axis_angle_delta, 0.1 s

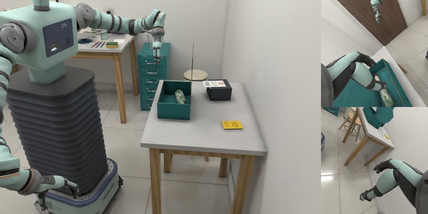R 466 -544 814, 0 0 -100, 59 80 0, 73, tips 13 -4 104, 18 83 105, 4 82 105. L 480 212 977, 0 0 -100, -40 92 0, 54, tips 13 -6 104, 17 -73 106, 4 -73 105. Base. Camera 923 -905 1420, -31 80 -51, 94 35 -1

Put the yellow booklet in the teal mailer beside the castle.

right position: 0.0 0.0 0.0; thumb: 0.0 0.0 0.0; index: 0.0 0.0 0.0
left position: 0.0 0.0 0.0; gripper: 5.5; thumb: 0.0 0.1 0.0; index: 0.0 0.0 0.0; middle: 0.0 0.0 0.0
base: 0.1 0.0 0.1
